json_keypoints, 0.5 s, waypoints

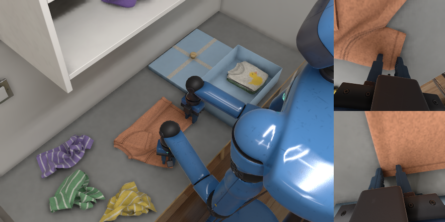R 495 -130 18, -1 0 -100, 100 0 -1, 28. L 429 109 18, 0 -1 -100, -86 -51 0, 29. Base. Camera -37 705 1333, 39 -48 -79, -77 -64 1
{"right": {"points": [495.7, -130.2, 138.1, 470.9, -130.2, 18.2, 519.2, -130.2, 18.0]}, "left": {"points": [429.0, 109.4, 137.6, 408.0, 96.2, 17.7, 449.6, 121.2, 17.5]}, "base": [0.0, 0.0, 0.000]}

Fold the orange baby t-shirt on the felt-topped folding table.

{"right": {"points": [495.1, -130.4, 133.3, 470.2, -130.5, 13.4, 518.6, -130.5, 13.1]}, "left": {"points": [429.1, 109.5, 133.7, 408.1, 96.3, 13.8, 449.8, 121.3, 13.6]}, "base": [0.1, 0.1, 0.000]}
